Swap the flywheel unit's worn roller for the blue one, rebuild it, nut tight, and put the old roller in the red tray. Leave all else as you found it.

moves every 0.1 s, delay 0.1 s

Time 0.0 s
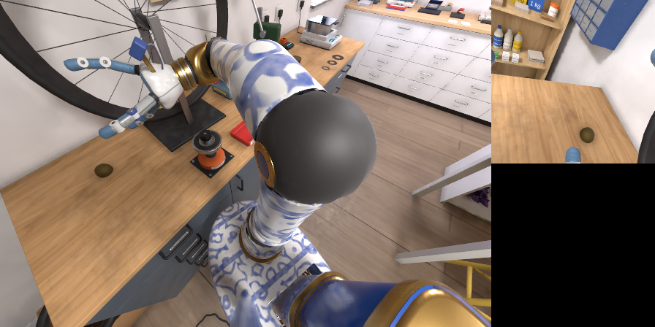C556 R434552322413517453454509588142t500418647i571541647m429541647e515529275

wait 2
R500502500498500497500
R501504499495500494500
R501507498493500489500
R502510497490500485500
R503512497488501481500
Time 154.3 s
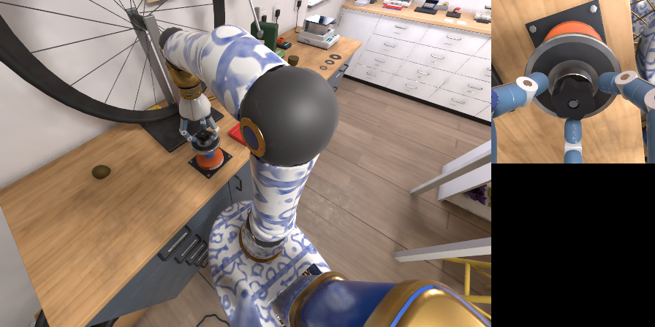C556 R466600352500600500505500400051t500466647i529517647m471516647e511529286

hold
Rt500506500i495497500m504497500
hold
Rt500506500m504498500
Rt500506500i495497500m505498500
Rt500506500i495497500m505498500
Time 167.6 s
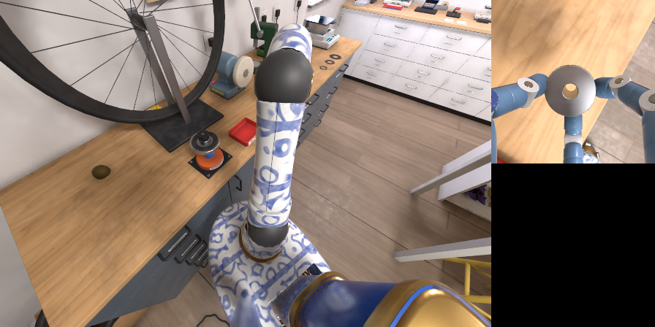C556 R542599425508585552580526445036t500468646i523515646m484509645e515535313

R462487464496493500500
R461488463496493501500
R460488463497493501500
R461488463497493501500i488487494m511493494
R461490463497493500500
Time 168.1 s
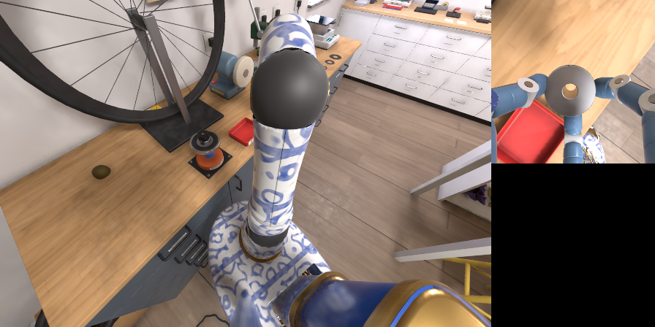C556 R522593407502587549586524454036t500468646i523515646m484509645e514530294

R462495464497493500500
R468512470497494501500
R476531478497495501500
R487544488
R494545495
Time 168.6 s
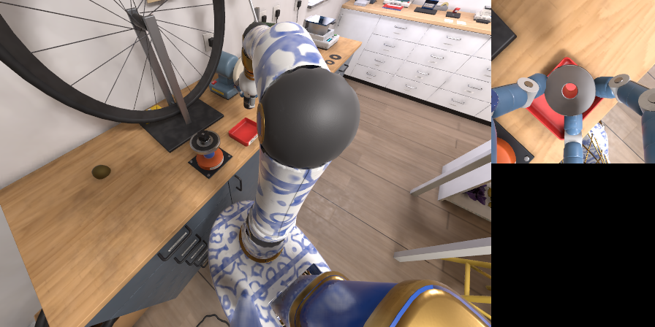C556 R506599392497589545590522462036t500467646i523514646m484509645e515529285

R499536498
R500525499t500514495i488486493
R501511499
hold
hold
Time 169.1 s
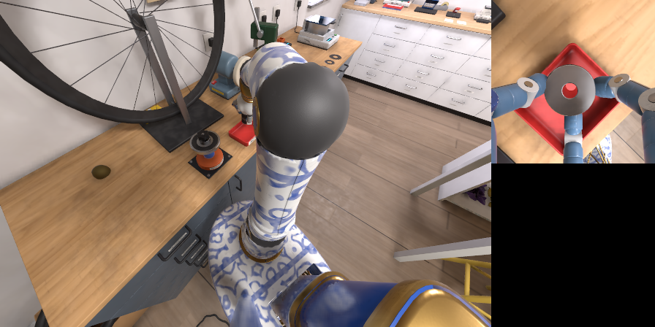C556 R505613392496589545590522463036t500467646i524514646m484509645e514529288

Rm510493495
R499501500
R499506498
R498512497500499500500
R498518496500498500500
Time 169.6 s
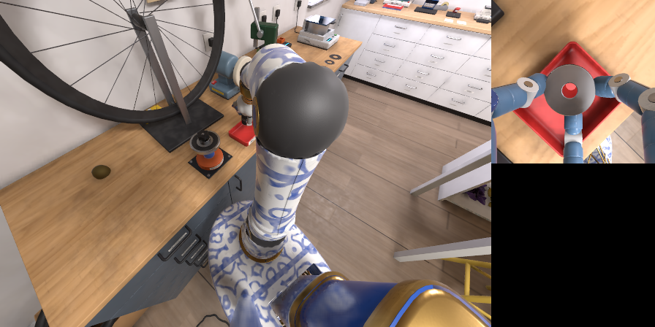C556 R505615391496589545590522463036t500467646i524513646m484509645e514529288

R498522495
R498520495501499500500i488486493m509493495
R498515496501499500500
R499508497500499500500
hold
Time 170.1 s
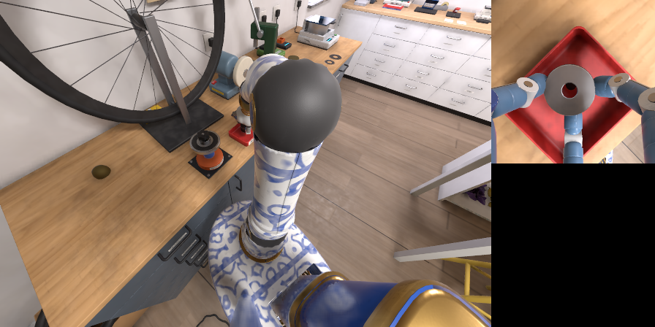C556 R504624389495589545591523465036t500467646i524513646m484509645e514529290

hold
Rm508493495
hold
R500502500
R500504500
R500505500m507494496
R500505500
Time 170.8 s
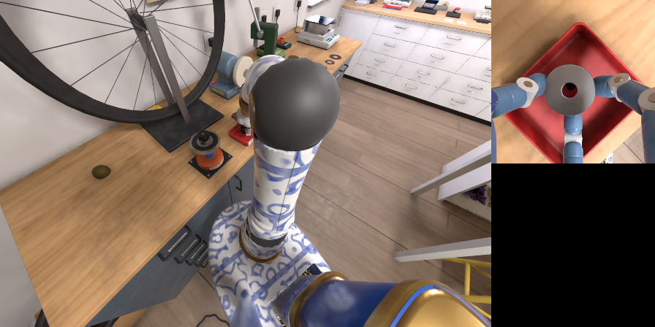C556 R504626389495589545591523465036t500467646i524513646m484509645e513529291

R500499500
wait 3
Rm506494497
hold
Rt500511497i490491495m504495498
Rt500504499i497497499m501498499
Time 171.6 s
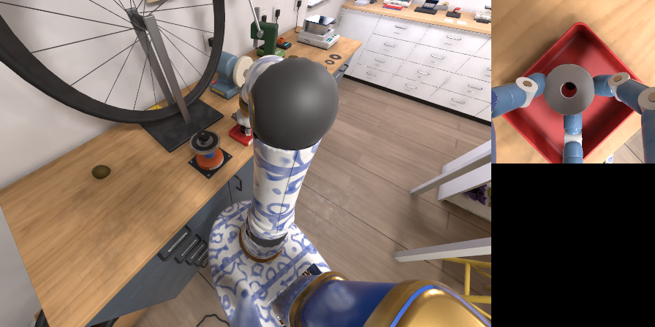C556 R504626389495589545591522465036t500466646i524512646m484509645e513529291

R500499500t500499500i501500500m500501500
Rt500499500m499501500
R500499500t500498500i502500500m498501500
R500498500t500498500i502500500m498501500
R500496500t500494500i506503500m493504500
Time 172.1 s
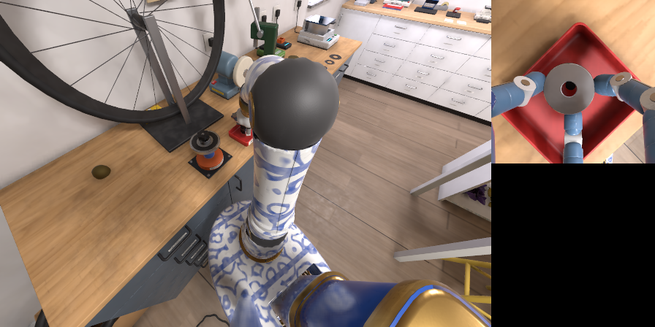C556 R504625389495589545591523465041t500464647i526514646m483510645e513529291

R500490500t500492500i508505500m485509501
R500481500t500495500i507505500m485509501
R500470499t500499500i504504500
R500460497t500503500m494503500
R501456490
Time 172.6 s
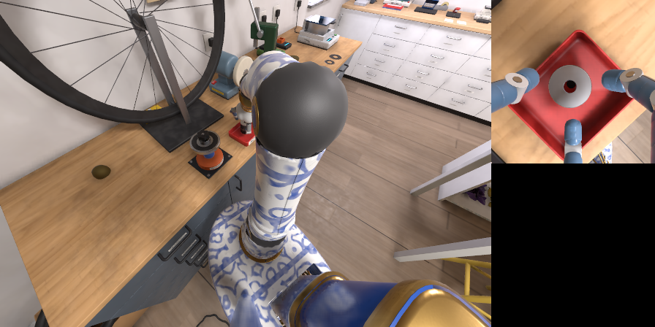C556 R504616389495589545591523465063t500458647i534519646m467519646e515529285

R502455482
R503459476m499501500
R503462474
R503471478
R502481485499499500500
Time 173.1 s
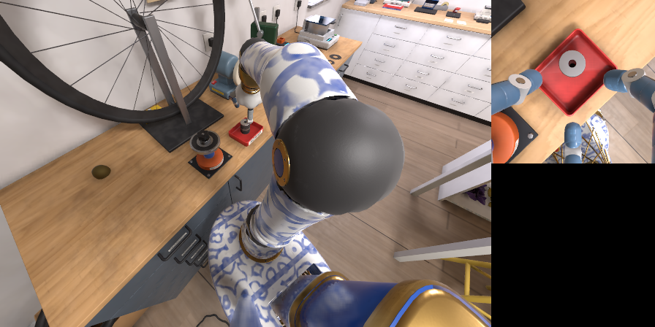C556 R505594379495589545591523465064t500460647i534520646m465520646e520529269

R501491493
hold
hold
hold
R500500500
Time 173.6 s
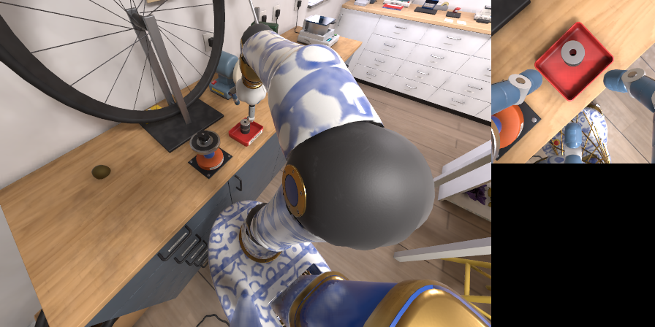C556 R505591376495589545591523466064t500460647i534520646m465520646e521530268

hold
hold
hold
hold
hold
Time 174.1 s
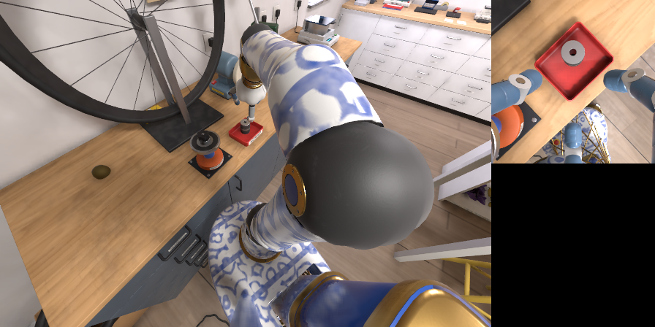C556 R505591376495589545591523466064t500460647i534520646m465520646e521530268

hold
hold
hold
hold
hold
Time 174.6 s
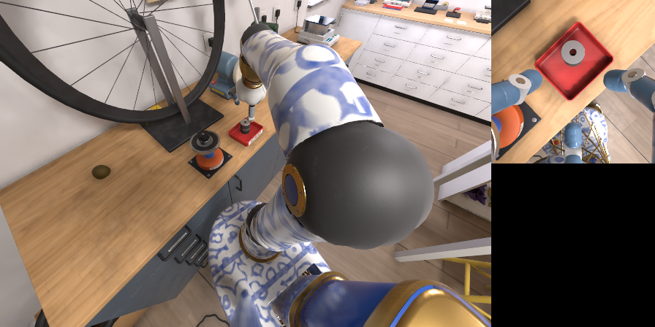C556 R505591376495589545591523466064t500460647i534520646m465520646e521530268

done
